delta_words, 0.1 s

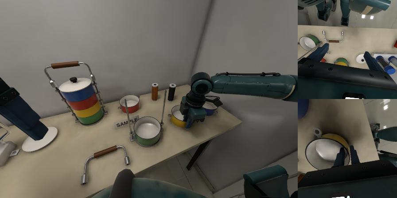R 175 370 294, 1 100 0, 14 0 -99, 18. L -236 137 82, 0 100 0, -98 0 -20, 110. Base. Camera 400, 0 61 79, 100 0 0

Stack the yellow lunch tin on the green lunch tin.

R right 0 tipaway 0 close 17 B500500500
